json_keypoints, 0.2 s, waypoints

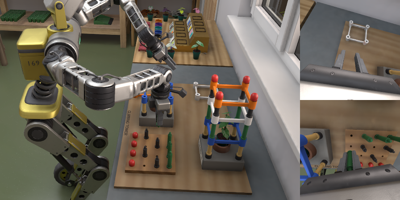R 412 -294 115, 0 0 -100, 8 -100 0, 14. L 550 101 148, 66 -12 -74, -18 -98 0, 30. Base. Camera 221 -1229 854, 13 82 -56, 99 -14 3
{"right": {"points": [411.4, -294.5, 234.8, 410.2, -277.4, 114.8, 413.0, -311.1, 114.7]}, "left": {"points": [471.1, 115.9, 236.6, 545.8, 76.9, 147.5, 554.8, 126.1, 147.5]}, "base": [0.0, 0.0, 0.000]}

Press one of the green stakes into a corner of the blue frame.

{"right": {"points": [417.5, -281.7, 280.7, 416.5, -271.7, 160.7, 418.2, -291.6, 160.7]}, "left": {"points": [471.1, 115.9, 236.7, 545.7, 77.0, 147.5, 554.7, 126.2, 147.6]}, "base": [-0.2, -0.1, 0.000]}
